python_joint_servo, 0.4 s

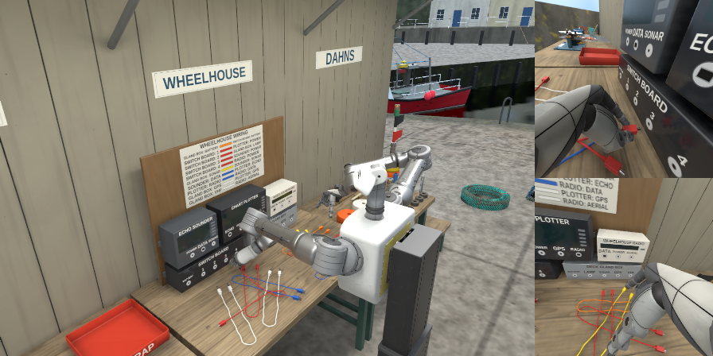R joints 88 108 -95 131 -115 42 -89, 492 -351 253, 18 38 -91, 90 -43 0, 71, tips 9 -10 133, 17 108 136, 7 47 81, -11 44 71. L joints 91 14 -115 61 -118 80 3, 742 76 47, 64 -1 -76, -1 -100 0, 3, tips 16 -36 134, 19 -60 135, 7 -49 67, -11 -47 59. Torso joints 784. Base. Camera -456 1143 1168, 62 -69 -38, -75 -66 -3
right.servo_j([1.543, 1.893, -1.651, 2.286, -2.015, 0.725, -1.556])
right.gripper.move(0.071)
right.move_thumb(0.009, -0.010, 0.133)
right.move_index(0.017, 0.108, 0.136)
right.move_middle(0.007, 0.047, 0.081)
right.move_ring(-0.011, 0.044, 0.071)
left.servo_j([1.585, 0.238, -2.001, 1.071, -2.053, 1.389, 0.046])
left.gripper.move(0.003)
left.move_thumb(0.016, -0.036, 0.134)
left.move_index(0.019, -0.060, 0.135)
left.move_middle(0.007, -0.049, 0.067)
left.move_ring(-0.011, -0.047, 0.059)
torso.move(0.784)
base.move(0.000, 0.000, 0.000)

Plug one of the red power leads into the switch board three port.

right.gripper.move(0.072)
right.move_index(0.017, 0.112, 0.134)
right.move_middle(0.007, 0.047, 0.080)
left.servo_j([1.586, 0.238, -1.999, 1.064, -2.053, 1.387, 0.040])
left.gripper.move(0.000)
left.move_thumb(0.013, -0.054, 0.128)
left.move_index(0.021, -0.042, 0.128)
left.move_ring(-0.011, -0.047, 0.060)
